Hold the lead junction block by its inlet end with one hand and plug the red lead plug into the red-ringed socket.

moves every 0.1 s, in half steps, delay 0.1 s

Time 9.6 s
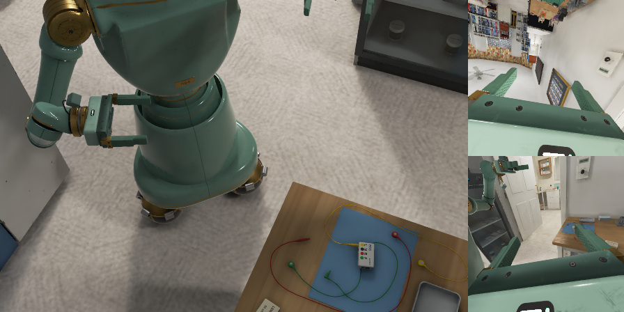C555 R444742446600507503504490401110e361792484 L545698470478508403597498478110e581742572

hold
R500504500e493500499 L500504500
R500514500e476502497 L501514498e502520491
R501528498e467510495 L501528496e503538484
R500540497e468520494 L501540496502500501500e504552480
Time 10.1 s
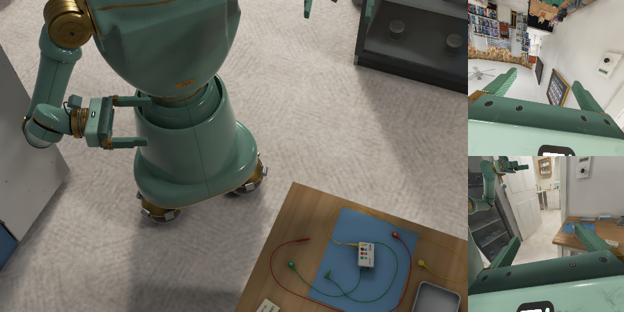C555 R444745446600507503503490401110e356793484 L545701469478508403597498478110e581746571

R500550497e470528498 L501550498e503564479
R500556500502500501500e472532505 L500556500e500574479
R502550501e479532503 L500552500e500566482
R500540500e484532497 L500542500e503552481
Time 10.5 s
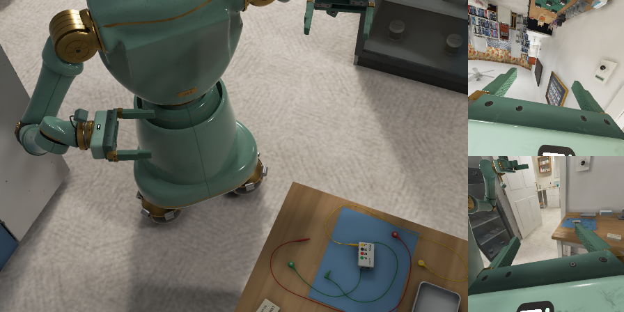C555 R444757446600508503503491400110e351799484 L545713469478508403597498478110e581761566

R500536500e480526496 L500536500e505546483
R498538499e470518495 L500538500e505548483
R501544496501498498500e471518493 L500540500e505548483
R504552490504498501500e485528492 L499540502e506548481
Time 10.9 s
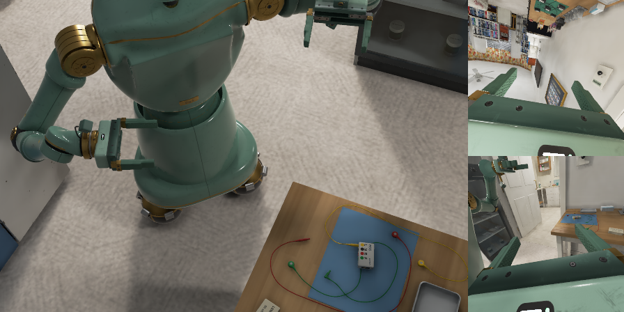C555 R444766445600508503504491400110e346804482 L546721469478508403597498478110e581772563

R505556488506500502500e495538493 L498540499e506548481
R505560486506500502500e500542494 L504548490503500500500e505546483
R505560486507500501500e501544496 L507558483506500502500e505544486
R506558487507500501500e502544494 L508560478507500504500e506544487
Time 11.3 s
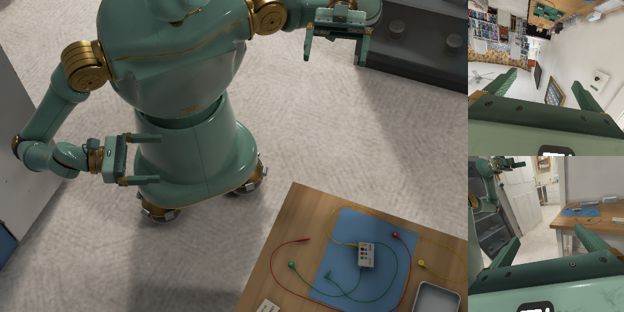C555 R445778442600509504504496400110e345812481 L546732467478510403598499478110e582782559

R505560488507500504500e502544494 L508564475507500504500e506544484
R504552490506500502500e502540491 L507554477506500502500e508538485
R502538491504500501500e501536487 L505540486504500501500e509528487
R501518496e501522490 L502520494
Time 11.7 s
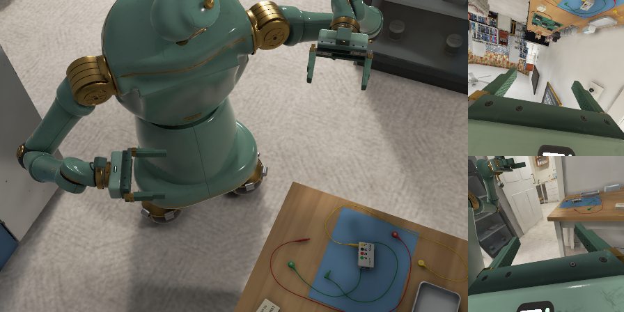C555 R446789439599510504504501400110e346821479 L548743462478514404597502478110e584790556

R500504500
hold
hold
L501502498
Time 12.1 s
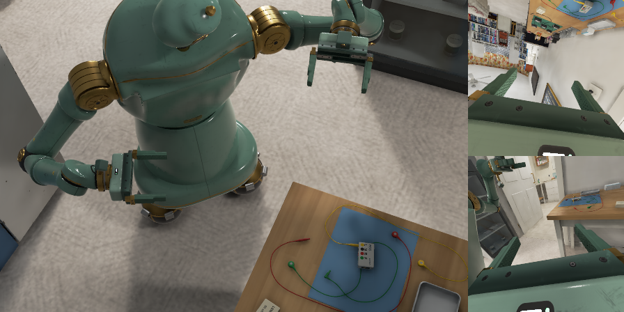C555 R446790439599510504504501400110e346822479 L548744462478515404598502478110e584790556

hold
hold
L501498498500502506500
L505494494501504511500
L508492488501506520500
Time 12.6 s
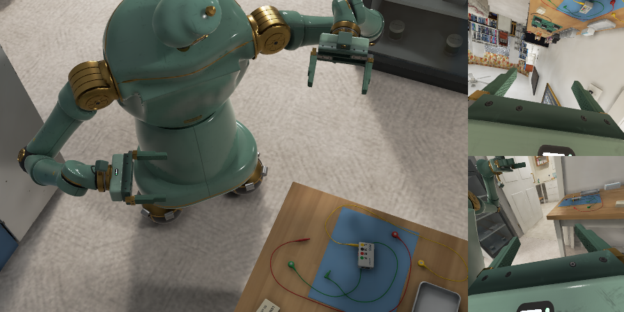C555 R446790439599510504504501400110e346822479 L548744461476514404597505477110e584791556

L512490484500506527500e500510482
L516486479501508535500e501514474
L518484473503510542500e502512470
L521482467503512548500e504510469
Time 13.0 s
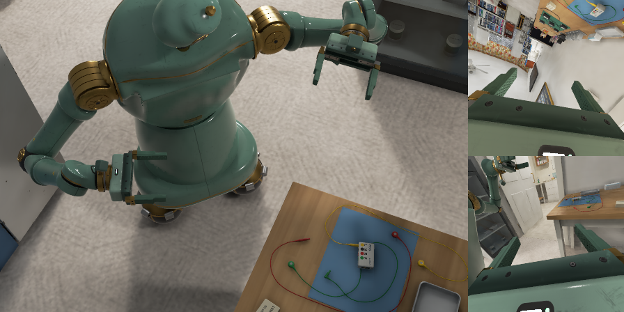C555 R446790439599510504504501400110e346822479 L551741457469510406592526472110e585792551

L526480461504514554500e502510464
L531480453505514558500e503510460
L533480447507516565500e503508454
L537484437509516569500e502506449
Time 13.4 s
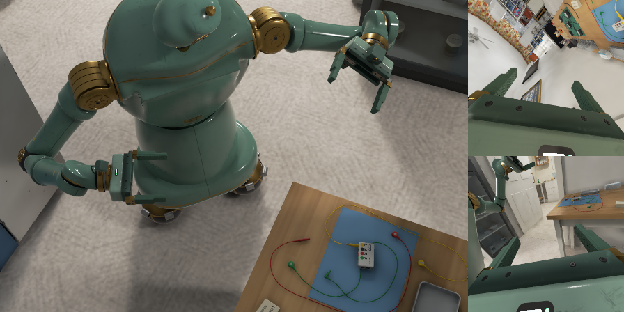C555 R446790439599510504504501400110e346822479 L556738448457499410571562466110e586794543

L541486429512516569500e502502446
L541488419515514571500e502496440
L542494412516514573500e502492440
L543508399522512572500e500488436
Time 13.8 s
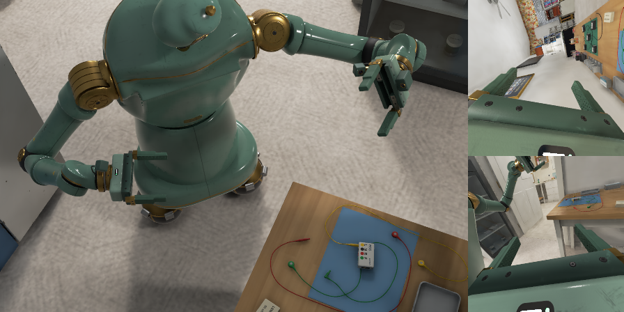C555 R446790439599510504504501400110e346822479 L565735431451484414526591469110e586793530

L538528387532512570500e495486427
L521554372544514568500e489482416
L494588362559516563500
L460616361574520552500
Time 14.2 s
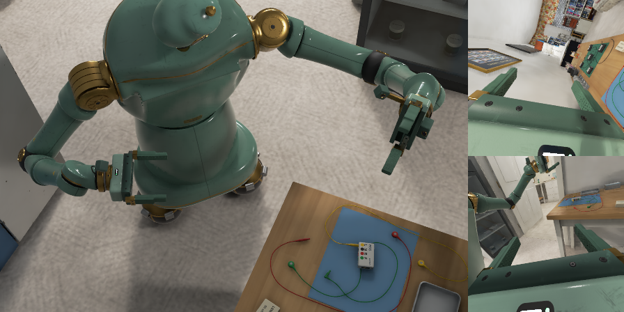C555 R446790439599510504504501400110e346822479 L570743406451484414475597496110e583789511

L429634371586522541500e460464388
L409638391597518532500e450456387
L408632417601508522500e443448395
L421618444601498512500e437438405
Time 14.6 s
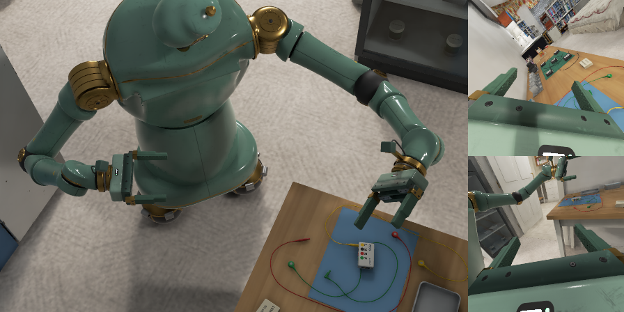C555 R446790439599510504504501400110e346822479 L555771381440522423454568556110e573780488

L443598468597488502500
L467574487590476494500
L492550501581464489500
L512524513571454485500
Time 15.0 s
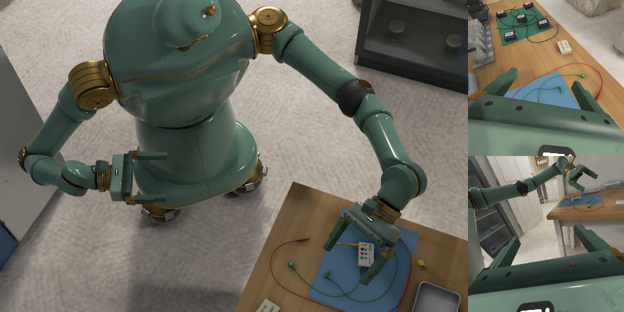C555 R446790439599510504504501400110e346822479 L546790375448567447443519580110e558765473

L528504522563448483500
L537488527551446484500
L539476529540446485500
L539468529532448485500
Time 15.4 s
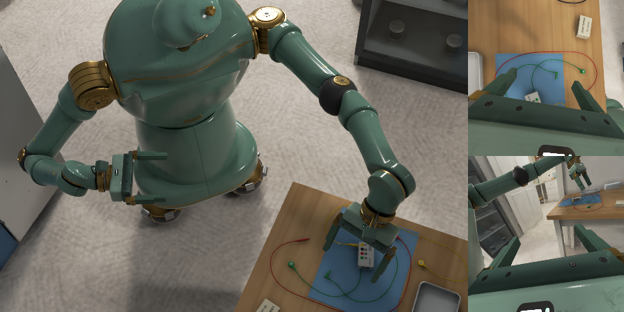C555 R446790439599510504504501400110e346822479 L553790379474590465416498554110e547753467

L534466527523454489500
L527468524516462490500
L518476519511472494500
L511482512507482495500
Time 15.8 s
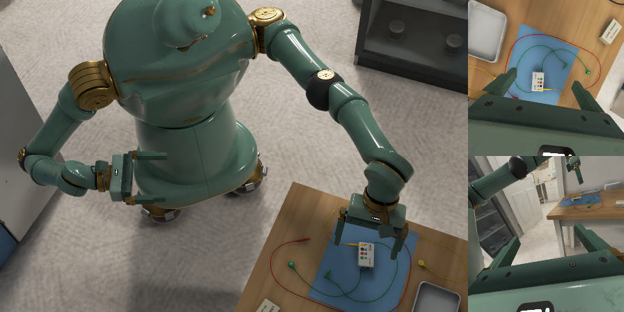C555 R446790439599510504504501400110e346822479 L560783384492596473403499524110e541748466

L505490507503492497500
hold
hold
L499500502500500500500
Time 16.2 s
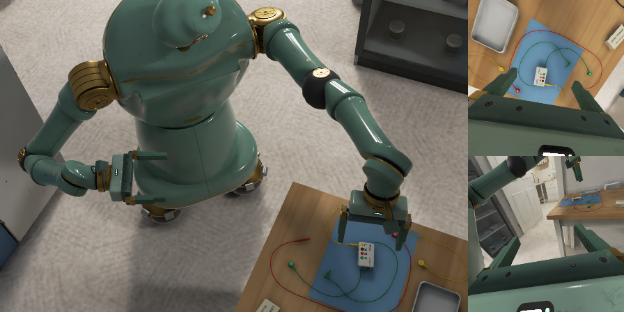C555 R446790439599510504504501400110e346822479 L561781385495597474402500518110e540747466

Le493502496
hold
hold
R514498493500500503460 L499500502500500500460
R532500485499500507460 L499504502500500500460e513504503
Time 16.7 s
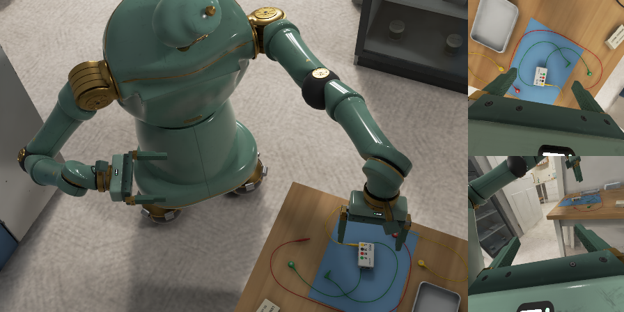C555 R446790439599510504504501400110e346821477 L561781385495597474402500518110e540747465

R556500472498498511460 L500510500500500500461e519506506
R575498462498498517476e545482388 L501512498e517508505
R586498456498498520500e566482379 L501514498
R593498451498498520500e583480384 L498516499
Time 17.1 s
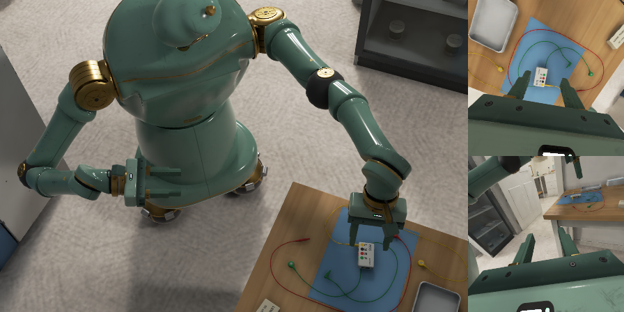C555 R460790432598520506506501400046e355818456 L561784385496597475402500518059e543749466

R596498451498500520500e594474396 L498516499
R595496453498500520500e596470411 L500516497
R595496453497498521500 L498514499
R596498451497498521500 L498516499
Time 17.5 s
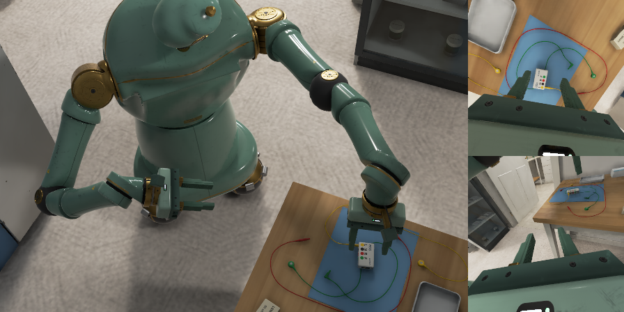C555 R480791422594534507507501400046e375812435 L561787384495597475402500518059e544751466

R595498453497498521500 L501516498
R595498453497498521500 L498516499
R593498454496500520500 L498516499
R593498454497500519500 L501516498
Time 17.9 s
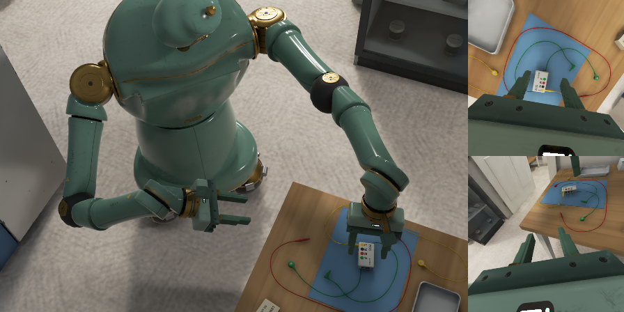C555 R500791411587549509510501400046e396800424 L561791384495597475402500518059e546753466

R591504460497498519500 L498516499
R583512469497498519500 L498516499
R570524484498500514500 L498514499
R556532496498500511500 L498512499
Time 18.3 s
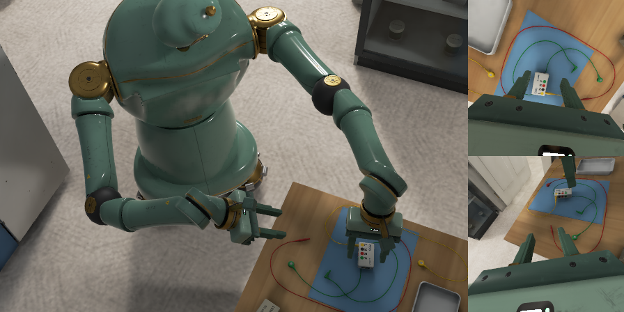C555 R518793403579560509511501401046e414789422 L561795383495597475402500518059e546755466

R540530503498500509500 L498510499
R526522504 L500506500
R511510502499500502500
L499498502
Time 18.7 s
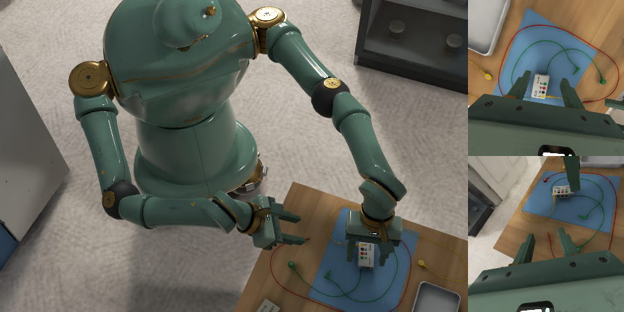C555 R525799402576564509511501401046e421788423 L561798383495597475402500518059e546756466

hold
hold
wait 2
R499496504 L500496503
hold
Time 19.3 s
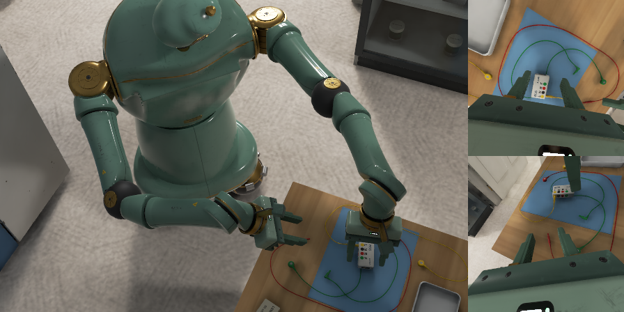C555 R526799403576564509511500401046e421788423 L561797383495597475402500518059e546756466

L499496502
hold
hold
R500504500500500500478 L503510503500498500500
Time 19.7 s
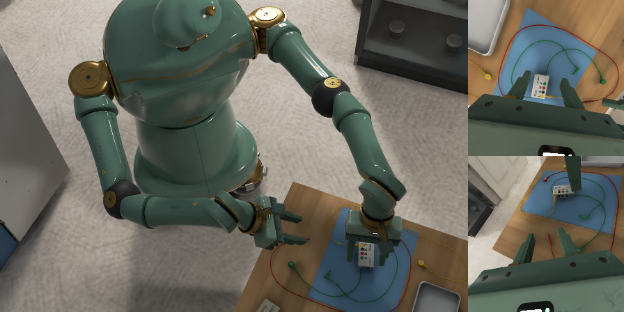C555 R526799403576564509511500401046e421788423 L561797383495597475402500518059e546756466

R500512500 L507524504
R500520500500498500500 L509536502500498500500
R500524500 L506540500500498500500
R500522500500498500500e505518507 L501532498
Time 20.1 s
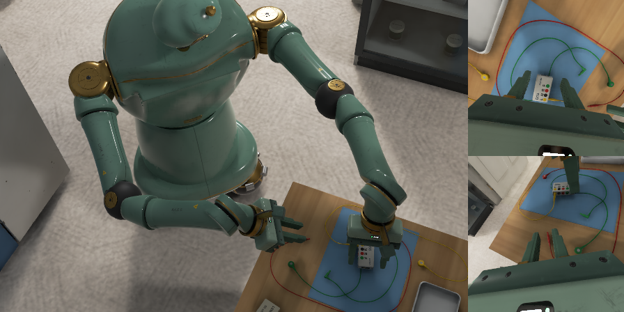C555 R526803402576564510512501401024e421790423 L562804383496597475401500516059e548760467

R500516500 L500520500
L500508500
hold
hold
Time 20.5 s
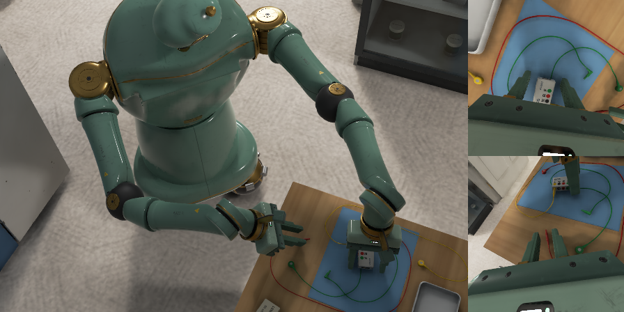C555 R526805402576564510513501401024e421792424 L562808382496597475401500516059e549761467

hold
R500500500
R499504502 L499500502498498499500
R500508503
R499510502
R500508500 L500498500499500502500
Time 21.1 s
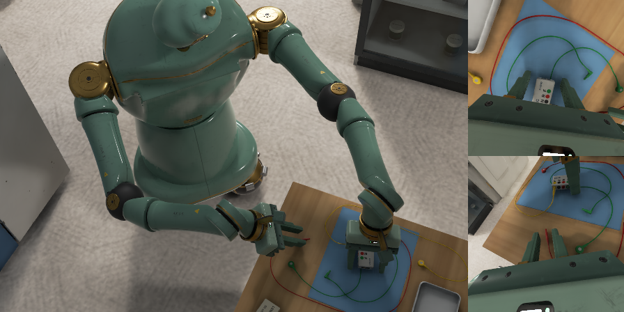C555 R526807402576564510513501401024e421793424 L562808382497597474401501516059e550762467

R499508502
R500508503
R499510502
R499510502
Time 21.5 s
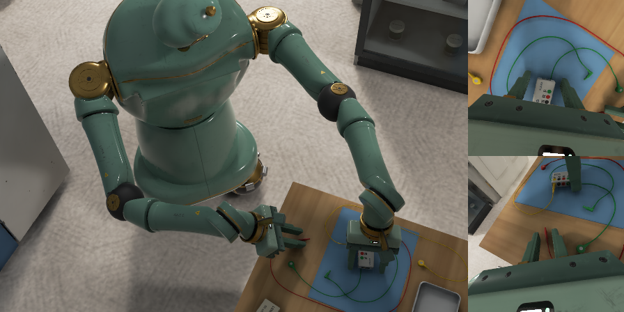C555 R526809402576564510513500401024e421794425 L562808382496596474401500516059e550762467

R499498502
hold
hold
hold
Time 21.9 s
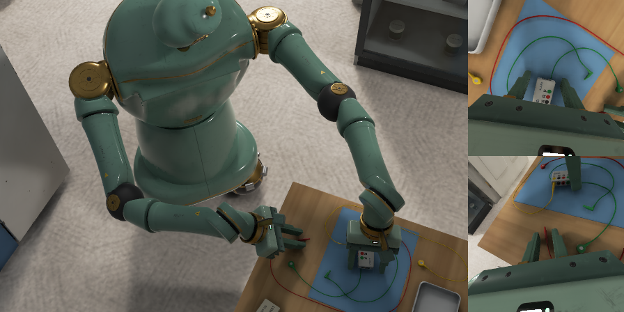C555 R526809402576564510513500401024e421794425 L562808382496596474401500516059e550762467

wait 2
R502498501
R506498502500498500500
R507498504498498499500
R505498504
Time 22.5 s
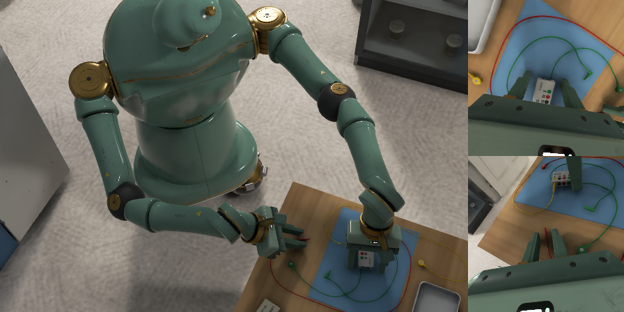C555 R527809403576564511514500401024e422794425 L562808382496596474401500516059e550762467

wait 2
R500498500
hold
R499498502500500500476 L499498502500500500460
L499498502500500500460
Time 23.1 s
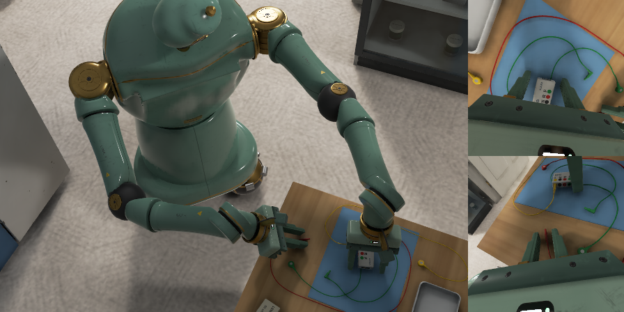C555 R527809403576564510514500401024e422794425 L562808382496596474401500516054e550762467

L499498502500500500461
hold
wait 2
R497490500 L500494500
R496482499497502500500 L499490502
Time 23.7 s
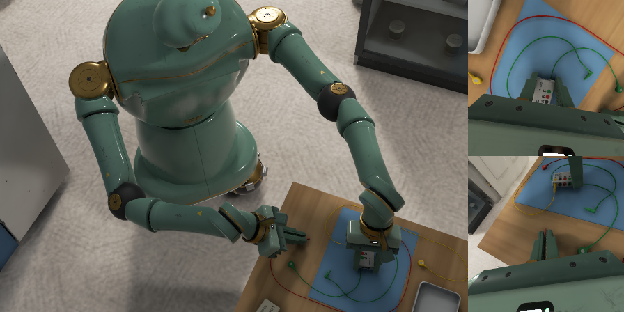C555 R527809403576564511514500401004e422794425 L562808382496596474401500516034e549761467

R500470497492504501500 L499486502497500500500
R508464494483508501500 L499484504494498500500
R521462489476512500500 L497484503492498503500
R530466484473514500500 L496486505489498504500
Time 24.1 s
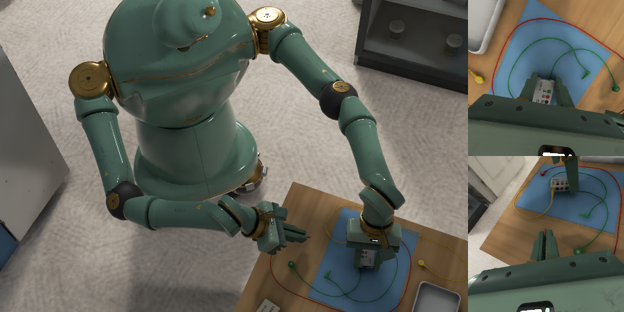C555 R528803401576565502509492401004e422790424 L562806382496596471401500515034e554761470

R537474482467516501500 L496488505489498504500
R540482482465518501500 L496488505489498504500
R540492482466518499500 L495488503489498504500
R540498482469516499500 L493488505488498505500
